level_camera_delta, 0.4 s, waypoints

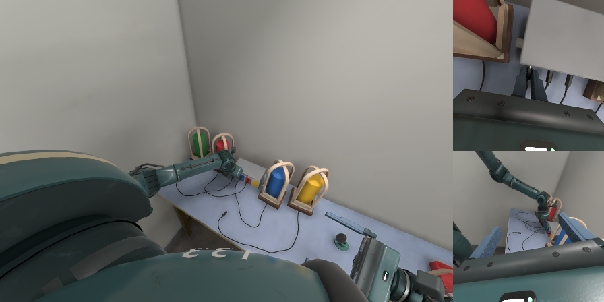R 230 400 130, -77 7 63, 55 -44 71, 110. L 36 624 507, 20 92 34, 86 1 -52, 10. Base. Head 31 42. Camera 675, 0 67 75, 100 0 0

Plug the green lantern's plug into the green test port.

R501501502500500500500 L510495517505500497490 B500500500
